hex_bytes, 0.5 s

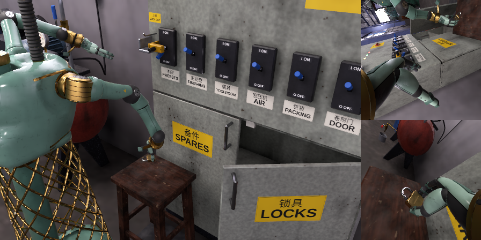R -143 859 1221, -3 100 6, -28 -7 96, 34, tips 13 15 105, 17 62 105, 3 62 105. L -364 457 1476, 51 57 64, -78 0 63, 81, tips 13 10 103, 18 -89 104, 3 -90 105. Camera 1498, -1 48 88, 100 1 0

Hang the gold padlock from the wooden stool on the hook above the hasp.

8498A1589622849C28C26800800800800800800800800800800800800800800800000800800800800800800800800800
